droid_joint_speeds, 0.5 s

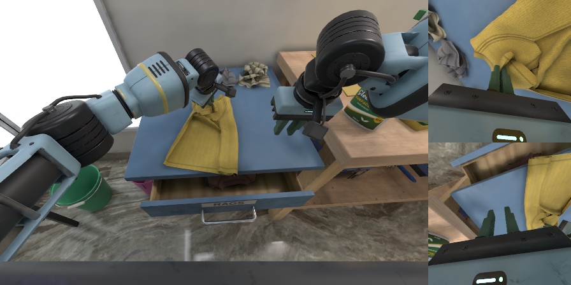R joints 124 44 -82 118 -95 93 -106, 486 -173 264, 21 2 -98, 2 100 2, 22. L joints 109 5 -78 56 55 -71 105, 720 15 167, 47 -9 -88, -68 59 -43, 3. Torso joints 353. Base. Head 0 52. Camera 208 0 568, 62 0 -79, 0 -100 0

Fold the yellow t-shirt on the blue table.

[0.00, 0.00, 0.00, 0.00, 0.00, 0.00, 0.00, 0.80, -0.04, -0.02, 0.01, -0.01, -0.05, 0.04, 0.13, 1.00, 0.000, 0.000, 0.000, 0.000, 0.00, 0.00]
